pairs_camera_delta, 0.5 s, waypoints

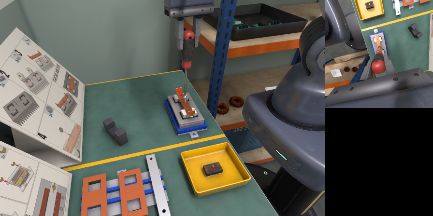R 67 -174 538, 4 79 61, -96 21 -20, 31. Base. Camera 471, -3 -77 -64

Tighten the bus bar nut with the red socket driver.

position x=+0 y=-1 z=+0 rotation rx=+1.4 ry=+13.7 rz=+11.0 grip=-10 | base forward=+0 left=+0 turn_left=+0.0
